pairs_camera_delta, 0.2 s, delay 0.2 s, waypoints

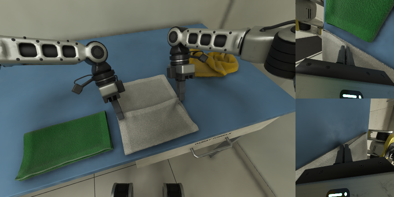R 125 -6 506, 10 95 29, 28 25 -92, 2. L -93 58 457, 29 90 33, -28 -25 93, 3. Base. Head 0 52. Camera 1224, 0 -62 -79

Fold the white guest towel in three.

R: position x=+2 y=-2 z=+2 rotation rx=+0.1 ry=+0.0 rz=+0.0 grip=+7 | L: position x=-2 y=-2 z=+1 rotation rx=-0.1 ry=+0.0 rz=-0.1 grip=+6 | base forward=+0 left=+0 turn_left=+0.0 | head pan=+0.0 tilt=-0.2
